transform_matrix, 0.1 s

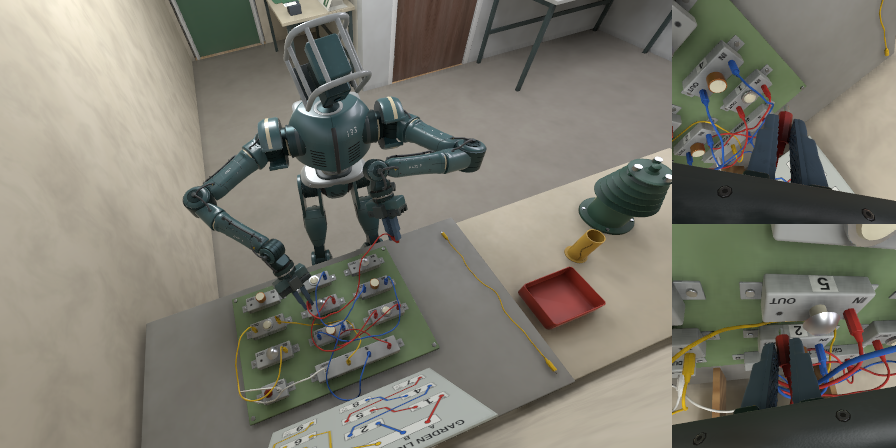R 565 -190 88, 57 32 -75, -50 87 0, 12. L 473 114 240, 60 15 -79, 52 68 52, 12. Base. Camera 954 -83 1005, -60 3 -80, 17 98 -9
right matrix: -0.654 -0.496 0.571 0.565 -0.374 0.868 0.325 -0.190 -0.657 -0.001 -0.754 0.088; gripper: 0.012
left matrix: -0.608 0.518 0.602 0.473 0.722 0.676 0.148 0.114 -0.330 0.524 -0.785 0.240; gripper: 0.012
base: 0.000 0.000 0.000

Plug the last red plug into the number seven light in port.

right matrix: -0.655 -0.496 0.570 0.565 -0.375 0.868 0.324 -0.190 -0.656 -0.001 -0.755 0.088; gripper: 0.000
left matrix: -0.678 0.387 0.625 0.440 0.517 0.856 0.030 0.082 -0.523 0.343 -0.780 0.211; gripper: 0.000
